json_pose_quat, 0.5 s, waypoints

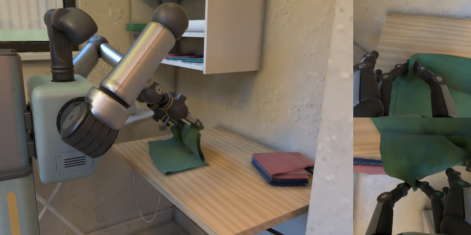R 535 47 151, 81 7 -59, -8 100 1, 0, tips 0 -9 145, 23 78 145, 0 9 147, -23 78 145. L 560 232 94, 74 5 -67, 5 -100 -1, 1, tips 0 9 145, 23 -78 145, 0 -10 147, -23 -78 145. Camera -87 -996 499, 44 86 -26, 89 -46 1
{"right": {"position": [0.535, 0.047, 0.151], "rotation": [0.453, -0.031, 0.890, 0.024], "gripper": 0.000, "thumb": [0.000, -0.009, 0.145], "index": [0.023, 0.078, 0.145], "middle": [0.000, 0.009, 0.147], "ring": [-0.023, 0.078, 0.145]}, "left": {"position": [0.560, 0.232, 0.094], "rotation": [0.015, -0.913, -0.022, -0.406], "gripper": 0.001, "thumb": [0.000, 0.009, 0.145], "index": [0.023, -0.078, 0.145], "middle": [0.000, -0.010, 0.147], "ring": [-0.023, -0.078, 0.145]}}

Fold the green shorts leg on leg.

{"right": {"position": [0.499, 0.043, 0.113], "rotation": [0.446, -0.016, 0.895, 0.010], "thumb": [0.000, 0.020, 0.125], "middle": [0.000, -0.037, 0.112]}, "left": {"position": [0.541, 0.230, 0.079], "rotation": [0.017, -0.914, -0.017, -0.405], "gripper": 0.000, "thumb": [0.000, -0.008, 0.138], "index": [0.023, -0.077, 0.145], "middle": [0.000, 0.015, 0.135], "ring": [-0.023, -0.077, 0.145]}}
